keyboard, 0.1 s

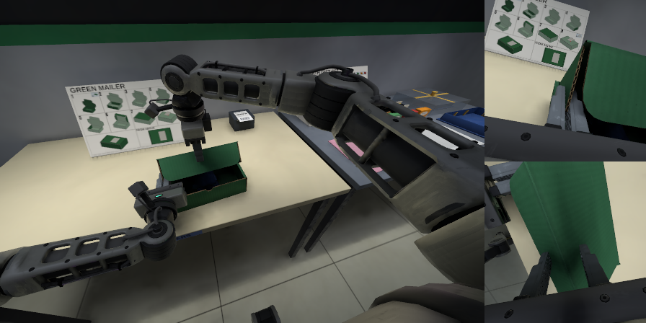R -127 293 372, -4 99 10, -28 -11 95, 41. L -236 359 336, -32 11 94, 94 -2 33, 4. Base. Camera 1279, 0 66 75, 100 0 0

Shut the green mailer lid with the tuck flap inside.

R> a1 f1 w1 i3 j1 x4
